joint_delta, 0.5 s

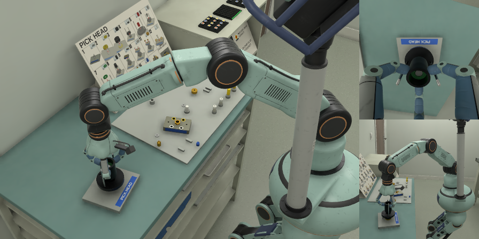R joints -53 45 61 -8 70 -27, 370 505 118, 0 -2 -100, 13 99 -2, 38, tips 0 -29 132, 23 13 132, -23 13 132. Torso joints 258. Base. Camera -285 889 1041, 49 -52 -70, -72 -69 1

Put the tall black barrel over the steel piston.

R500501505500494501485t500510496i485492492m515492491 B500500500
